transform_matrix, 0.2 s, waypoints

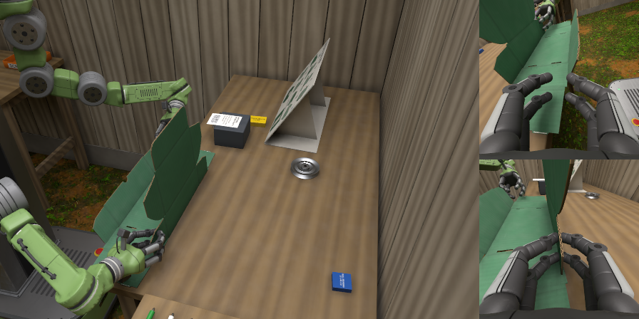R 611 -203 828, 27 91 -30, 96 -26 7, 0, tips 18 -6 146, 18 7 145, -18 8 146, -18 -5 145. L 500 200 822, 15 -91 -40, -96 -3 -28, 21, tips 19 19 147, 18 -18 146, -18 -19 147, -18 18 147. Base. Camera 973 -842 1640, -17 77 -61, 98 22 0
right matrix: 0.019 0.962 0.272 0.611 0.311 -0.265 0.913 -0.203 0.950 0.067 -0.305 0.828; gripper: 0.000; thumb: 0.018 -0.006 0.146; index: 0.018 0.007 0.145; middle: -0.018 0.008 0.146; ring: -0.018 -0.005 0.145
left matrix: -0.240 -0.960 0.145 0.500 -0.421 -0.032 -0.906 0.200 0.874 -0.279 -0.397 0.822; gripper: 0.021; thumb: 0.019 0.019 0.147; index: 0.018 -0.018 0.146; middle: -0.018 -0.019 0.147; ring: -0.018 0.018 0.147
base: 0.000 0.000 0.000

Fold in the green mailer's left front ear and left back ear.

right matrix: 0.022 0.962 0.272 0.612 0.315 -0.265 0.911 -0.203 0.949 0.066 -0.309 0.825; thumb: 0.018 0.014 0.135; index: 0.018 -0.020 0.129; middle: -0.018 -0.024 0.124; ring: -0.018 0.030 0.119
left matrix: -0.121 -0.988 0.095 0.549 -0.486 -0.024 -0.873 0.205 0.865 -0.151 -0.478 0.820; thumb: 0.019 0.018 0.147; ring: -0.018 0.019 0.147
